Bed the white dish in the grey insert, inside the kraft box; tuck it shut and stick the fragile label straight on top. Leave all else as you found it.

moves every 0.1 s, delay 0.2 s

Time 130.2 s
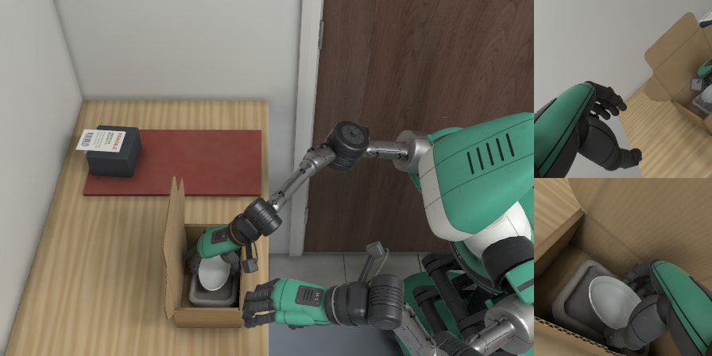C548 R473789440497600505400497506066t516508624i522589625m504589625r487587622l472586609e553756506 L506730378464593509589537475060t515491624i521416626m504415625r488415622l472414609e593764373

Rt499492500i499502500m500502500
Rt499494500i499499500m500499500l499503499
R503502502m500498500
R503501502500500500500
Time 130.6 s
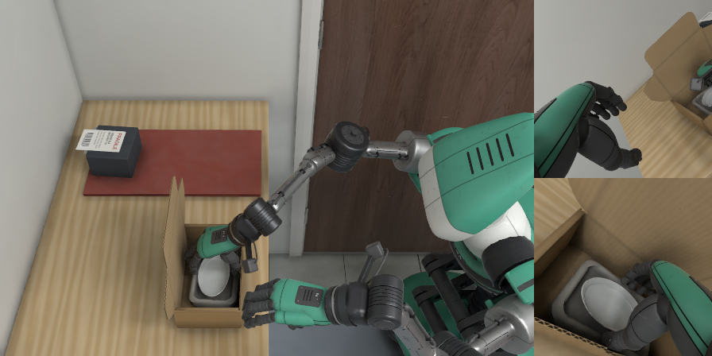C548 R473789440497600505400497506077t515501624i521593625m504593625r487592622l473592608e553756506 L506731378464593509589537475060t515491624i521416626m504415625r488415622l472414609e593764373

R503500502t500499500
R504494502500500503500t500501500
R506486503500499506500t500503500
R510473506500500509500
R512463509499500509500t500502500
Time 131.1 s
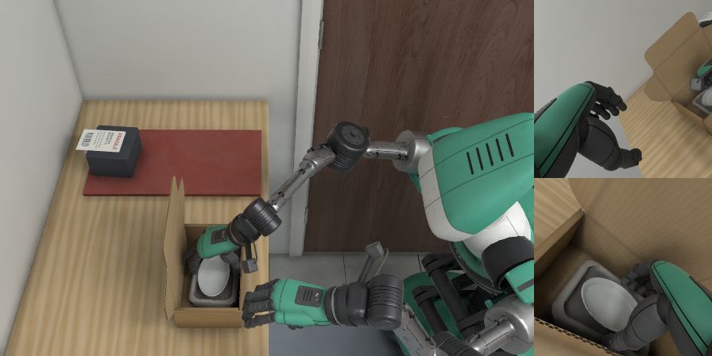C548 R473788440497600506400496506078t515499624i521592625m504592625r487592622l472593608e553756506 L506731378464593509589537475060t515491624i521416626m504415625r488415622l472414609e593764373

R513459510499500509500t500501500
R510465509500500508500
R507480506e503497493
Re501501487
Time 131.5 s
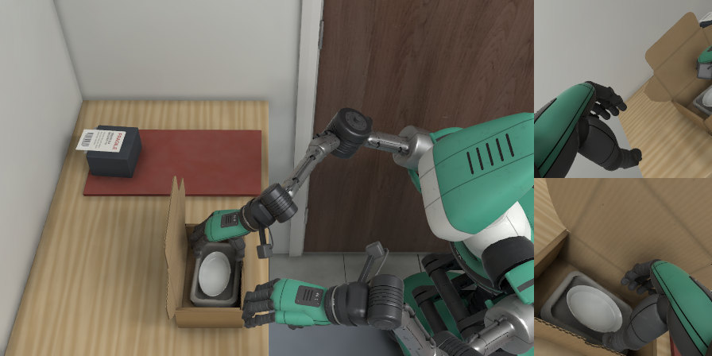C548 R476774443484599505401484505075t515502624i521592625m504592625r487592622l472593608e555750513 L506730378464593509589538475060t515491624i521416626m504415625r488415622l472414609e593764373

hold
hold
hold
B502499500
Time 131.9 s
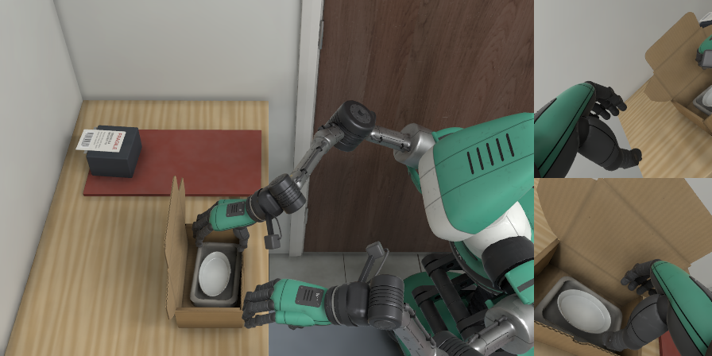C548 R477769444480598505402480506074t515502624i521592625m504592625r487592622l472593608e556747514 L506731378464593509589538475060t515491624i521416626m504415625r488415622l472414609e593764373

B506498500
B509497500
B508498500
hold
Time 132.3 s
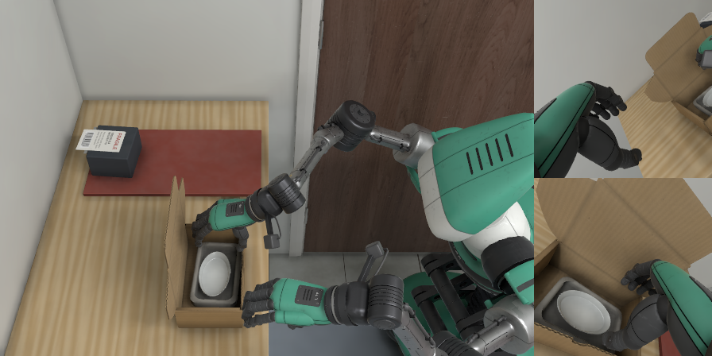C548 R477769444480598505402480506074t515502624i521592625m504592625r487592622l472593608e555747514 L506730378463593509589538475060t515491624i521416626m504415625r488415622l472414609e592764373

hold
hold
L504500502
hold
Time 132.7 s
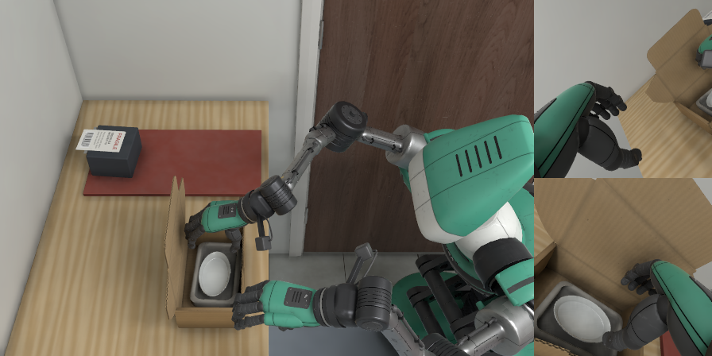C548 R474769444480598506402480506074t515502624i521592625m504592625r487592622l472593608e553746515 L503731378464593509589537475060t515491624i521416626m504415625r488415622l472414609e590764373

hold
hold
hold
hold
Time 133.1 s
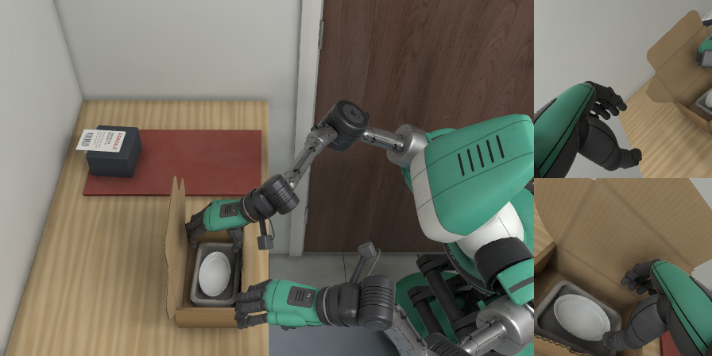C548 R474769444480598506402480506074t515502624i521592625m504592625r487592622l472593608e554746515 L503731378464593509589537475060t515491624i521416626m504415625r488415622l472414609e590764373

hold
R506497506504498505500t500502500i500497500m500498500r500498500l500495501 L498504503504498500500t500498500i500501500m500502500r500502500l500501500
R509492512508496510500t500507500i500491500m500493500r500493500l500491501 L494506504509496500500t500495500i500504500m500505500r500505500l500504500
R513486518512494516500t500512500i500487500m500488500r500488500l500491501 L488510505515494500500m500505500r500505500l500504500
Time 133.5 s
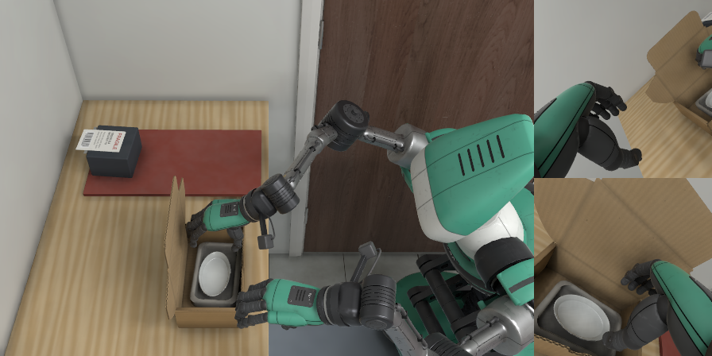C548 R474769444480598505402480506074t515502624i521592625m504592625r487592622l472593608e554746515 L503731378464593509589537475060t515491624i521416626m504415625r488415622l472414609e590764373

R513484523513493518500t500512500i500489500m500488500r500489500l500493500 L484513506519493500500t500495500i500505500m500505500r500505500l500504500
R510486525505495516500t500504500i500498500m500499500r500494500 L481516506522492500500t500498500i500501500m500501500l500503500
R503489526494499512500t500499500i500499500m500499500r500499500l500497500 L480516506522492500500t500489498i500506499m500503499
R497493527482502507500t500498500m500499500r500499500e492520526 L480516506522491500500t500499500i500501500m500501500
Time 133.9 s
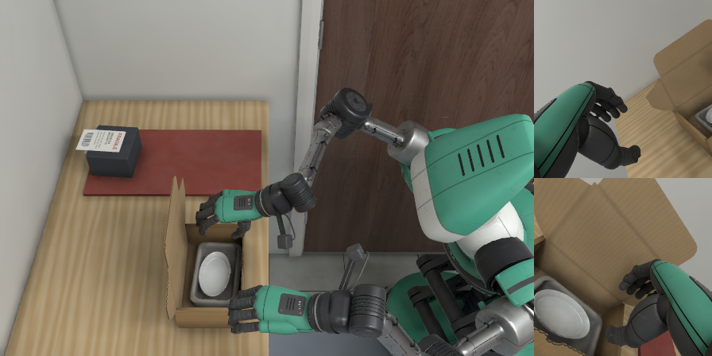C548 R477765449464592516407464496056t515511624i521582625m504583625r487583622l472584609e556743524 L499733379463591520591540487052t515487624i521419626m504420625r488419622l473418609e588768374

R493495526473504503500t500506499i500496500m500496499e491527528 L481516507522491500500t500492499i500506499m500504499
R490497527468505501500t500502500i500498500m500498500e492528526 L481516507522491500500t500504501i500499501m500500501
R489497527467505500500t500503500m500499500r500499500e495526524 L481516507522492500500i500499500
R489498526467505500500t500508500i500495500m500497500e497526523 L482516506522492500500m500499500
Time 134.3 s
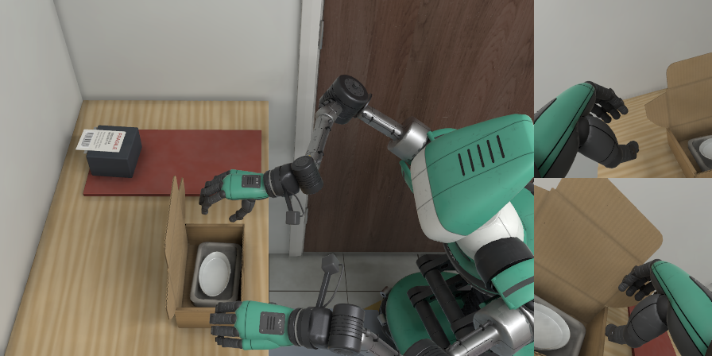C548 R476760460450586500414450504050t515514624i521579625m504579625r487579622l472580609e556747540 L489740382460580545591539513042t515481624i521423625m504423625r488422622l473420609e586776375

R490498526466505500500t500502500i500499500m500499500e499525522 L482516506522491501500
R490499526466506501500t500499500i500501500e500524519 L482516507521491500500
R490499526467506501500e501524517 L482516508521491500500e496510508
R490500525467505501500e500524514 L481516507522491500500e497508507
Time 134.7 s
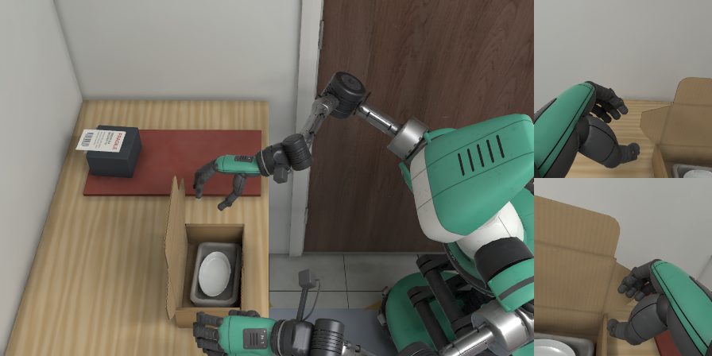C548 R471758469447577465416457532040t515520624i521575625m504577625r488578622l472580609e557756554 L481745385453563562588531535045t515483625i521423625m504423625r488422622l473420609e584785378

R490498524467505501500e501521512 L482515506522491501500e497506506
R491501524467505500500e501521509 L483517508522492500500e497506507
R490501523468505500500e500519506 L483516508521492500500e498503505
R492501519473504501500 L486513506518493500500e496500508
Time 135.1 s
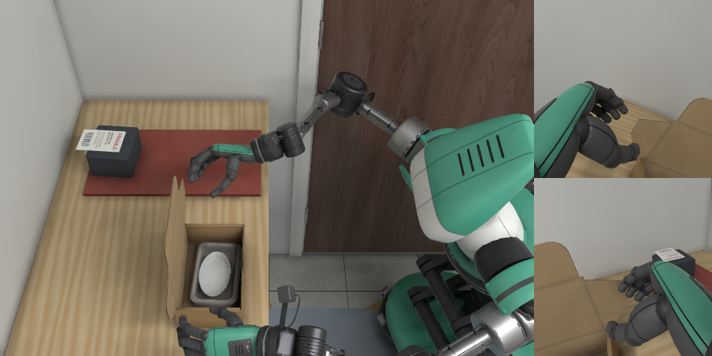C548 R467757476443557441419473552045t515517624i521577625m504577625r488578622l472580609e561765564 L473750387446546571584519551046t515483625i521422625m504423625r488422622l473420609e584792380

R495500514480503501500 L491509504513495500500
R498499508489501500500 L497505504507497500500
hold
hold
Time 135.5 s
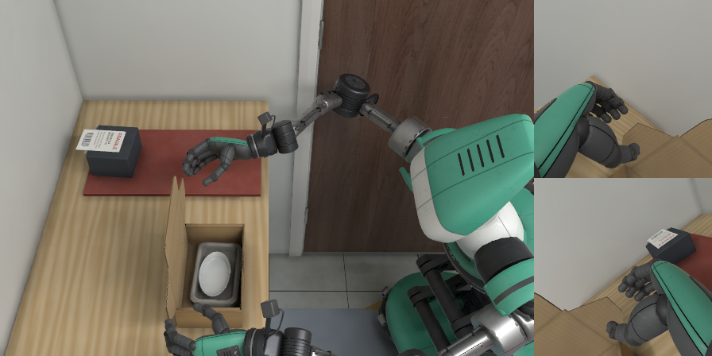C548 R462756485438527426423498564046t515517624i521577625m504577625r488578622l472580609e564771570 L464756390438526574577502563046t515483625i521422625m504423625r488422622l473420609e584796380

hold
hold
hold
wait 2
R502500500 L504500502
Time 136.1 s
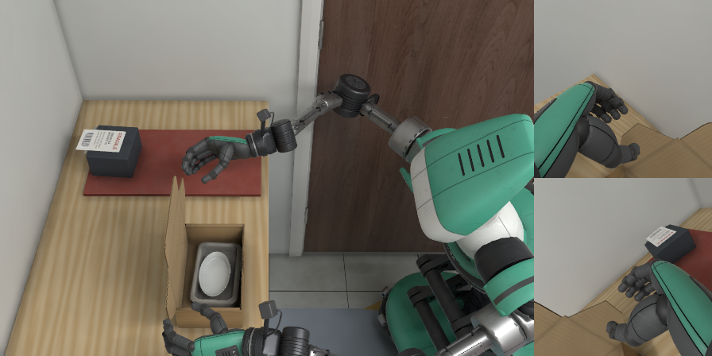C548 R462756485438524425423500564046t515517624i521577625m504577625r488578622l472580609e565771570 L464756390437524574576500564046t515484625i521422625m504423625r488422622l473420609e584796381

hold
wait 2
R494500499500501500500t500503500i500498500m500497500r500497500l500496500 L494500503t500497500i500502500m500502500r500503500l500502500
R487500496t500505500i500496500m500495500r500495500l500494500 L486501505t500494500i500505500m500504500r500505500l500504500
R484501491i500496500r500495500l500494500 L484502511m500504500r500505500
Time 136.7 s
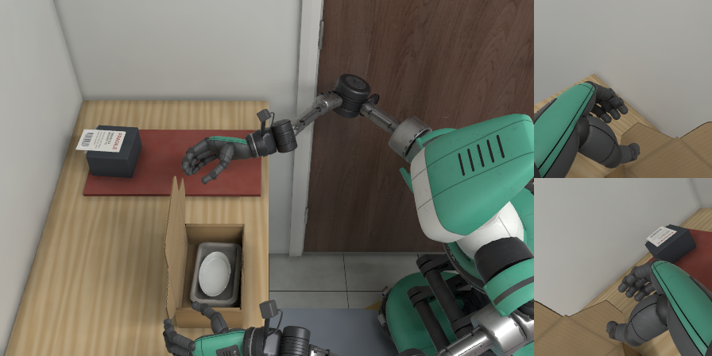C548 R462756485438524425423500564046t515517624i521577625m504577625r488578622l472580609e565771570 L464756391437524574576500564046t515484625i521422625m504423625r488422622l473420609e584796381

R486501487t500504500i500496500m500495500r500495500l500494500 L488502516t500495500i500505500m500504500r500505500l500504500
R492500483499500501500t500504500i500496500m500495500r500495500l500494500 L495499519t500496500i500504500m500504500r500505500l500504500
R498499483i500496500m500495500r500495500l500495500 L500499519t500496500i500504500m500504500r500505500l500504500
R501500488t500504500i500496500m500495500r500495500l500495500 L503499515t500496500i500504500m500504500r500505500l500504500
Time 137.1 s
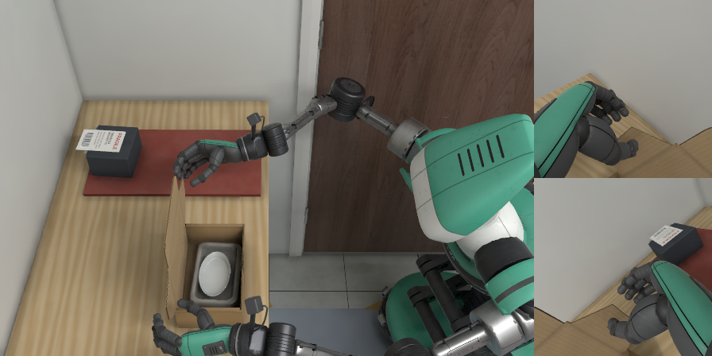C548 R456756482438525426423500564036t515521624i521573625m504572625r488572622l472573609e560770565 L457757394438524574577500564035t515478625i521428625m504427625r488427622l473424609e581792385

R502500493t500504500i500496500m500495500r500495500l500495500 L504500509t500495499i500504500m500504500r500505500l500504500
Rt500504500i500496500m500495500r500495500l500495500 L505500504t500495499i500504500m500504500r500505500l500505500
Rt500504500i500496500m500495500r500495500l500495500 Lt500496500i500504500m500504500r500505500l500505500
Rt500504500i500496500m500495500r500495500l500495500 L504500502i500504500m500504500r500505500l500505500
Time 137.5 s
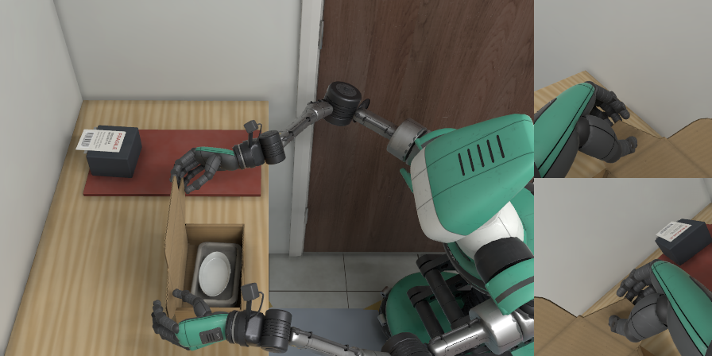C548 R455755476437524426423500564026t515526624i521568625m504566625r488566622l472566609e558770561 L456757399437524574576500565026t515473624i521433625m504432625r488433622l472429609e581792387

R502501501t500504500i500496500m500495500r500495500l501495500 Lt499497500i500505500m500504500r500506500l500506500
R503502500500502500500t500505500i500496500m500495500r500494500l501495500e492499487 L505501502500499500500t499496500i500505500m500504500r500506500l500506500
R504503500500504500500t500505500i500496500m500495500r500494500l500495500 L506502502500496500500t500496500i500505500m500504500r500501500l500506500
R506502499500507500500t499500500i500496500m500495500r500500499l500495500 L508503502500493500500t500496500i500505500m500504500l500506500
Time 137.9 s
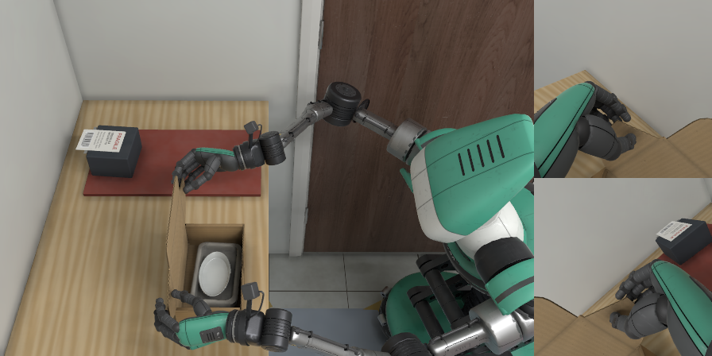C548 R455756476437523426423500564016t515530624i521563625m504559625r487560622l472560609e557770561 L456757400437524574576500565017t515469624i521438625m504437625r488439622l472436609e581792387

R507502499500509499500i500496500m500495500l500496500 L509502503501491500500t500501500i500505500m500504500r500499499l500506500
R510502498500513499500i500495500m500496500l500499500 L511501504501488500500i500505500m500504500l500506500e501504500
R512501496500516500500i500495500m500499500l500501500 L513500506500485500500i500505500m500504500e502502497
R514501493500518500500i500495500 L514500509500482500500i500505500m500505500e501500498
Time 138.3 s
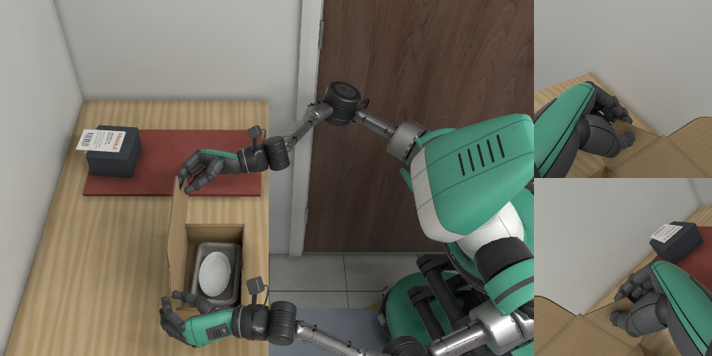C548 R456756476432523430428500570010t515531625i521559625m504554626r487559622l472555609e557769560 L457757400432524570572500570008t515466624i521443625m504442625r488439623l472442610e581796387

R514500491500519500500i500495500r500499500 L514499511500481500500i500502500m500505500e498498503
R514500489500519500500t501506499i500499499m500496499l501499500 L514499515501482500500t501494499i500503499m500500499l501504499e496495506
R514500486500518500500t502511498i500496498m500495498r500498499 L514499518501484501500t501489497i499507496l502503499e495493509
R515500483500515500500t502515496i500494497m500494497r500497499 L514499520500486501500t502486495i499507496m500501498r500502499e494494512
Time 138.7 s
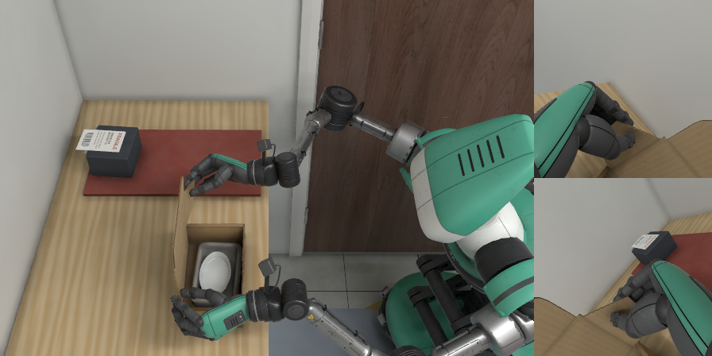C548 R460756475417524450448500586008t514531625i521555626m504554626r487561622l471556609e553767552 L462758400417525549551500586007t515468624i521446627m504446626r487439622l471446610e583799383

R516500482500511500500t501511496l501498499 L515500520500489501500t501490496i499507496m500503498l503502499
R515503482499506500500t500510497i500495498m501491496r501497499 L514502520t500493498i500509496m500506497r500501500
R513504483 L513503520i500511497m500506498l503500500
R512505484499499500500i499494498e495503479 L512504519t500495499m500504499l500499500
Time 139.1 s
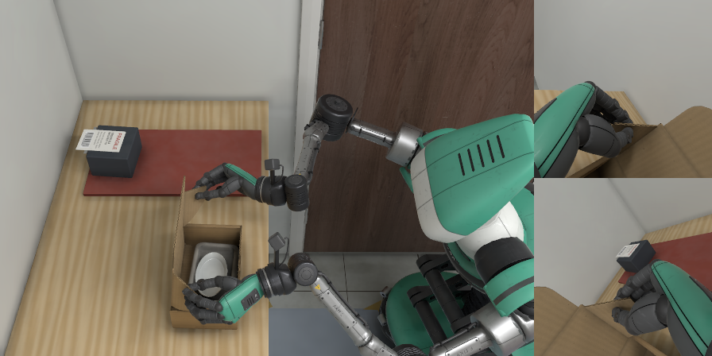C548 R466756470408524469468500595000t516538623i521552625m503554626r487560622l472555609e549763539 L467758405408524531532500595000t516460622i520447625m504445625r488441621l471449609e583798385

R512505485500498500500i499495498m500494498 L511504518500502500500t500493498i499510496m500502500r500501500e499500502
R511506488500498500500m500495498 L510505516t499491497i499509496e500497498
R509507489 L508506514e500497498
R506505491 L505505511
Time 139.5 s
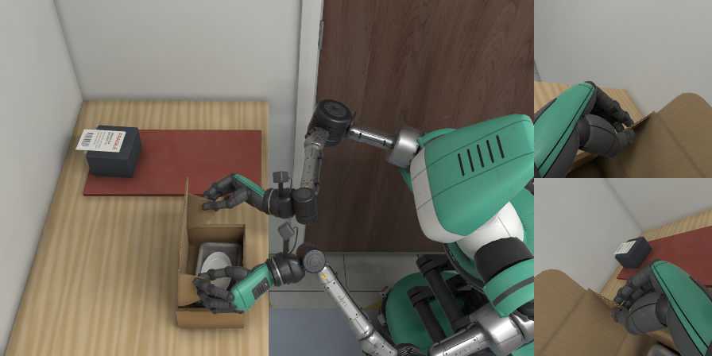C548 R470758464408524470469500595000t516537624i521552625m504551626r488558621l472554609e548763534 L471759411408524530531500595001t517464624i522447626m504448624r488441621l473449609e583800386

L503503509
Rt499508497m501491495
hold
hold
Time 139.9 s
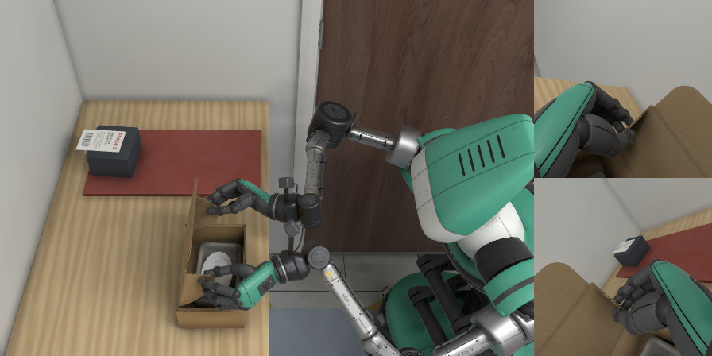C548 R472759462407523470470500595002t516537624i521555626m503554627r488558621l472554609e548763533 L473760413407523529530500595003t516463624i522444627m504446625r488442621l472449609e584800384

R505506496500497500500 L504505507t498491497
R510510497500496500500 L508508506500504499500
R513514497500495499500 L512513506500505499500
R514517498500495499500 L513516505499505499500
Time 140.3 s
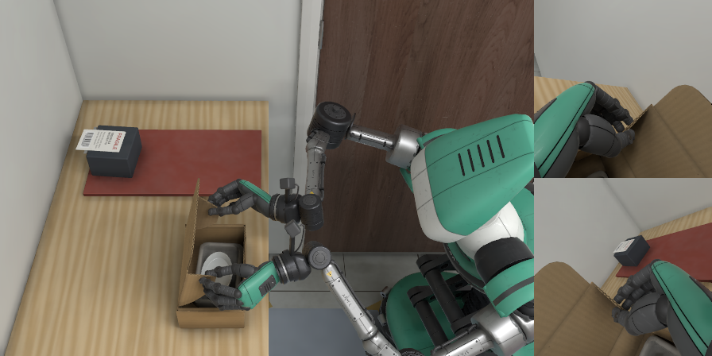C548 R473759462407523470469500595002t516537623i521555626m503554627r488558621l472554609e548763533 L474761413407523529530500595003t516463624i522444627m504446625r488442621l472449609e584800384

R515519498500495499500 L513518505499505500500
R514520499500495499500 L512520504499505499500
R512519501 L510518501
R510515505e497518502 L508515498i497514495m501500500e508507493
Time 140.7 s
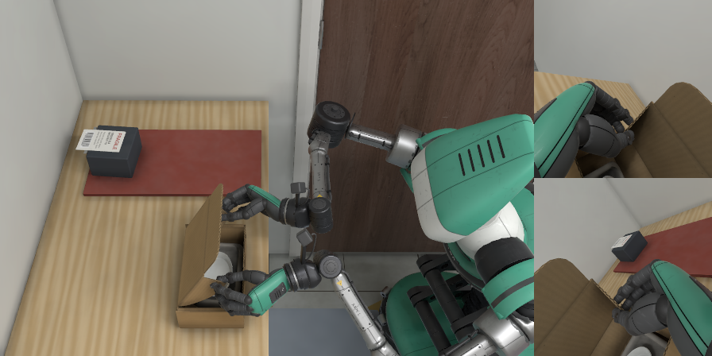C548 R478765462409523466465500594003t515537624i521556626m503553626r488558621l472554609e548766536 L480766413408523533534500594003t515464624i523444627m504448625r488442621l472449609e587806380

R507510507i499489496m501493497e498516504 L505511495
R504506508e499512503 L503507494t502491497m500500499
R502504506 L502503496
Rt501510497i500493498 Lt503491497i500512495m500502499
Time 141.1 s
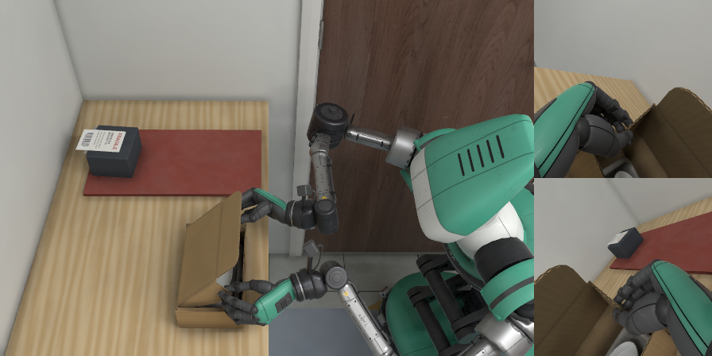C548 R481770464409523464463500593001t514537624i521554625m503552626r488558621l474554608e548770540 L482771411409523535536500593002t513464624i521446626m505448624r488442621l472449609e592809376

L501501502500501500500
L501501502
hold
Lt501495499i499506498m500501500
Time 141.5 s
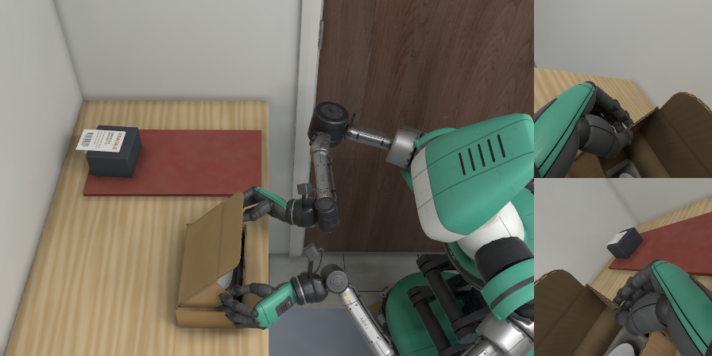C548 R481770465410523464463500593000t514536624i521552625m504551626r488558621l472554609e548771542 L483772410409524535536500593000t514463624i522448626m505448624r488442621l472449609e593809375

L502500501t499500500i499500500m500499500
L503500499t500501500i500499500r500499500l500499500
L506500497500502499500t500501500i500499500m500498500r500498500l500498500
L510497494499505499500t500502500i500498500m500498500r500497500l500497500
L517493490497508499500t500503500i500498500m500497500r500496500l500496500
L517486487493512501500t501509500i500489500m500490501r500491500l500491500
